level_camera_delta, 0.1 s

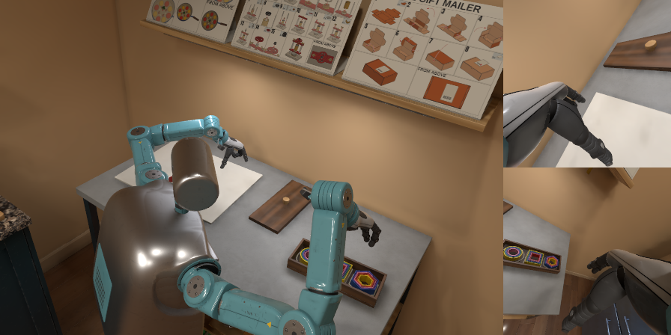R 281 720 741, 0 100 0, 89 0 45, 96, tips 15 -12 123, 21 106 124, 4 106 125. L -15 1009 1516, 0 100 0, -85 0 -52, 72, tips 15 13 123, 16 -106 124, 6 -43 74. Base. Camera 1110, 3 56 83, 100 -6 0

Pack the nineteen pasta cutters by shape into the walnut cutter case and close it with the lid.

R500500500 L461500542500499500500t500500500i500500500m500499500 B500500500
